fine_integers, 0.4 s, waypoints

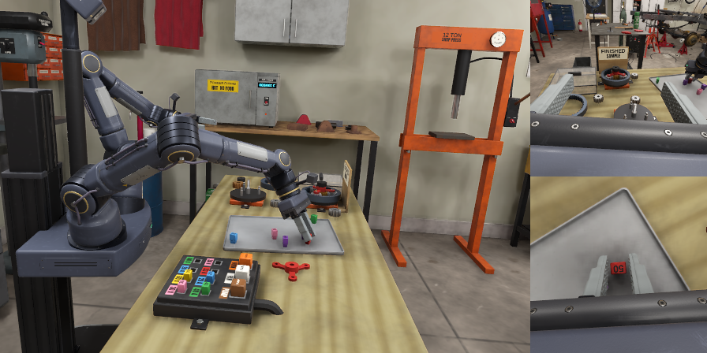R 665 -242 32, 45 -27 -85, -52 -85 0, 25. L 361 272 265, 94 -34 -7, -35 -94 -6, 110. Base. Camera 411 -1292 472, 11 96 -25, 99 -10 5
66464,-24192,3159,27857,-7799,7822,2455,36078,27217,26486,21185,-4393,19927,11000,0,0,0

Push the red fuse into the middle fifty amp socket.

66492,-24172,3412,27856,-7811,7829,0,36073,27221,26485,21176,-4394,19938,11000,4,-4,0
